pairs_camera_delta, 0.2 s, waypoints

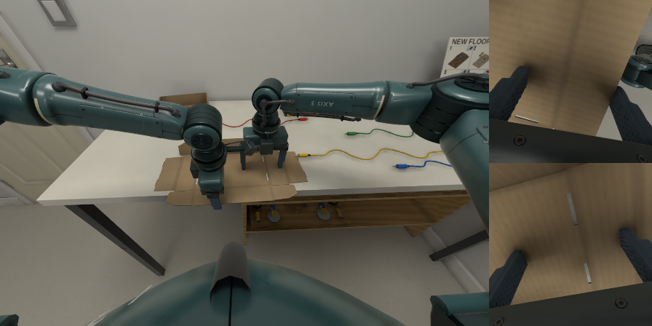R 53 5 517, 0 72 70, 100 -5 5, 100. L -71 69 453, -1 61 79, 7 79 -61, 86. Base. Camera 1225, 0 -72 -69

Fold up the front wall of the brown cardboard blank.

R: position x=+0 y=+10 z=+10 rotation rx=-0.4 ry=+0.0 rz=-0.7 grip=+1 | L: position x=+0 y=-21 z=-7 rotation rx=-4.0 ry=+0.3 rz=-0.4 grip=-1 | base forward=+0 left=+0 turn_left=+0.0
